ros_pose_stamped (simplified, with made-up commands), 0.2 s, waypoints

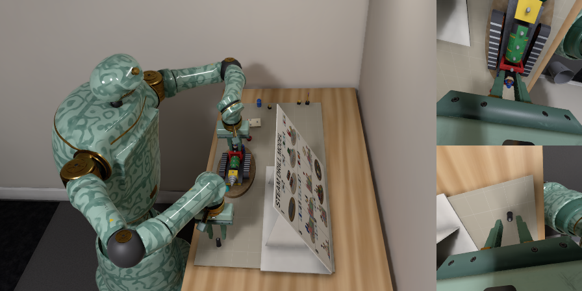R 467 -180 65, 0 -1 -100, -98 -18 0, 29. L 421 195 96, -4 17 -98, -98 -18 1, 21. Base. Camera 835 -980 1152, -29 71 -64, 95 30 -10
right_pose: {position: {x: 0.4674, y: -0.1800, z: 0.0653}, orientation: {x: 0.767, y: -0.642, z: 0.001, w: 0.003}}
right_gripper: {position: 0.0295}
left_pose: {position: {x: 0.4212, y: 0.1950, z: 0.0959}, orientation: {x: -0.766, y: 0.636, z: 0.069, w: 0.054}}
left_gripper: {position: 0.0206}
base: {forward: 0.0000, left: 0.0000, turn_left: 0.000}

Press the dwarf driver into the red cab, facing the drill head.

right_pose: {position: {x: 0.4674, y: -0.1799, z: 0.0653}, orientation: {x: 0.767, y: -0.642, z: 0.001, w: 0.003}}
right_gripper: {position: 0.0300}
left_pose: {position: {x: 0.4207, y: 0.1954, z: 0.0804}, orientation: {x: -0.764, y: 0.640, z: 0.065, w: 0.055}}
left_gripper: {position: 0.0000}
base: {forward: -0.0001, left: 0.0000, turn_left: 0.000}
